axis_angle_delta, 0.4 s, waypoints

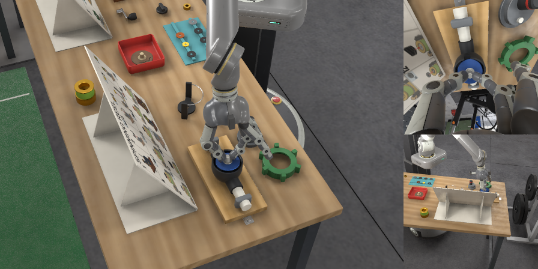R 687 3 106, 21 12 -97, -34 94 5, 7, tips 0 -17 175, 30 95 176, 0 12 177, -30 99 175. Camera 1629 29 1272, -65 -7 -76, -14 99 3

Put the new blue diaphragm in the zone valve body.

position: -0.2 0.0 -0.5; rotation: -0.32 0.94 0.10 4.5; gripper: 0.0; thumb: 0.0 1.0 -0.4; index: 0.0 0.0 0.0; middle: 0.0 -1.5 -0.7; ring: 0.0 0.0 0.0
